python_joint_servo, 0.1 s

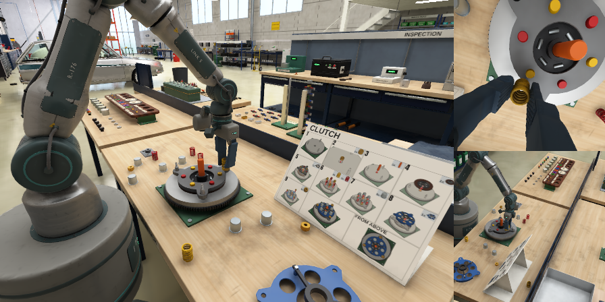R joints -14 22 117 0 41 -7, 484 116 113, 1 1 -100, -36 93 0, 25. Torso joints 130. Base. Camera 273 -587 494, 28 86 -42, 95 -31 -1
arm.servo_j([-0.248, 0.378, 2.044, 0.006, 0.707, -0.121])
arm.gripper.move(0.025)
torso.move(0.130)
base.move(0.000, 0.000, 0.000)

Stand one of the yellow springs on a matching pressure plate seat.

arm.servo_j([-0.260, 0.357, 2.098, 0.008, 0.683, -0.076])
arm.gripper.move(0.000)
